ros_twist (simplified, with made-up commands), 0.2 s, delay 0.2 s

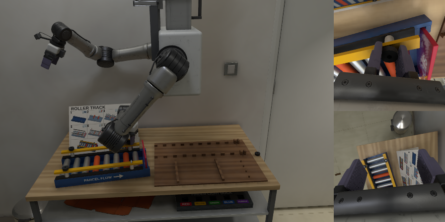R 635 -90 540, 50 0 -87, 0 -100 0, 94. L 270 -53 105, 0 0 -100, -95 31 0, 27. Base. Camera 95 1270 810, -2 -93 -37, -100 4 -3

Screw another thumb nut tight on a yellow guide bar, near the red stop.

right_twist: {linear: {x: 0.000, y: 0.000, z: 0.000}, angular: {x: 0.00, y: 0.00, z: 0.00}}
right_gripper: {position: 0.094}
left_twist: {linear: {x: 0.000, y: 0.000, z: 0.000}, angular: {x: -0.02, y: -0.04, z: -2.03}}
left_gripper: {position: 0.024}
cmd_vel: {linear: {x: 0.000, y: 0.000}, angular: {z: 0.00}}
